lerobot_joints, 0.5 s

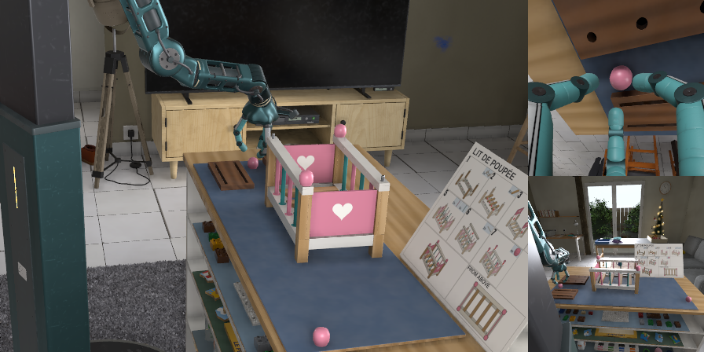R joints 9 15 65 39 -47 136, 519 11 69, 3 19 -98, -94 -34 -9, 43, tips 0 -30 152, 25 15 152, -26 15 153. Torso joints 834. Base. Camera -783 -1602 795, 59 72 -36, 78 -63 4
{"j1.pos": 8.9, "j2.pos": 14.6, "j3.pos": 64.5, "j4.pos": 38.5, "j5.pos": -47.0, "j6.pos": 135.8, "grip.pos": 29, "thumb_x.pos": 0.0, "thumb_y.pos": -29.7, "thumb_z.pos": 152.4, "index_x.pos": 25.4, "index_y.pos": 14.7, "index_z.pos": 152.1, "middle_x.pos": -25.8, "middle_y.pos": 14.9, "middle_z.pos": 152.5, "t1.pos": 834.2, "forward.pos": 0.0, "left.pos": 0.0, "turn_left.pos": 0.0}

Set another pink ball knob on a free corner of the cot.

{"j1.pos": 8.8, "j2.pos": 18.3, "j3.pos": 49.9, "j4.pos": 46.5, "j5.pos": -38.9, "j6.pos": 125.0, "grip.pos": 29, "thumb_x.pos": 0.0, "thumb_y.pos": -29.4, "thumb_z.pos": 152.3, "index_x.pos": 25.3, "index_y.pos": 14.7, "index_z.pos": 152.0, "middle_x.pos": -25.6, "middle_y.pos": 14.9, "middle_z.pos": 152.5, "t1.pos": 834.2, "forward.pos": 0.1, "left.pos": 0.0, "turn_left.pos": 0.0}
